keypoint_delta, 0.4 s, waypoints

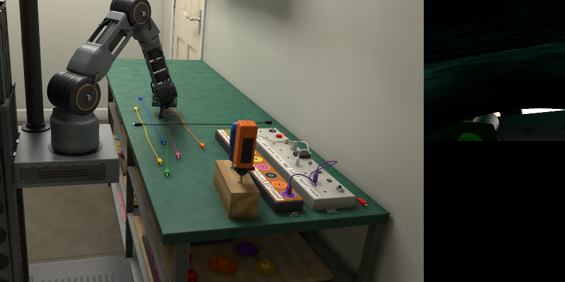R -147 554 1810, -8 50 86, -100 0 -9, 11. Base. Camera 576, 3 36 93, 100 -8 0

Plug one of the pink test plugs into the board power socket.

R510470470489500499511500501 B500500500
